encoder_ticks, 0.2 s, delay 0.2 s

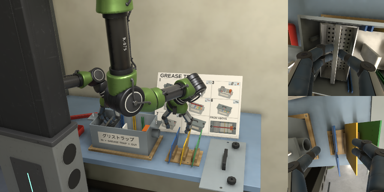R joints 25 -7 93 40 -100 60, 404 -278 133, 13 4 -99, 8 -100 -3, 67, tips 0 -43 146, 12 42 146, -12 42 147. L joints -23 -9 92 29 -67 109, 392 63 109, 6 15 -99, 10 -98 -14, 5, tips 0 11 144, 12 -12 146, -12 -11 146. Torso joints 831. Base. Camera -701 -666 831, 82 40 -42, 41 -91 -6
2328,1965,3104,2505,910,2733,67,0,-43,146,12,42,146,-12,42,147,1791,1946,3099,2372,1288,3288,5,0,11,144,12,-12,146,-12,-11,146,831,0,0,2048

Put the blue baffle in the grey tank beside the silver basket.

2328,1965,3104,2505,910,2733,68,0,-43,146,12,42,146,-12,42,147,1792,1946,3094,2374,1292,3286,0,0,-18,127,12,13,132,-12,14,131,831,0,0,2048
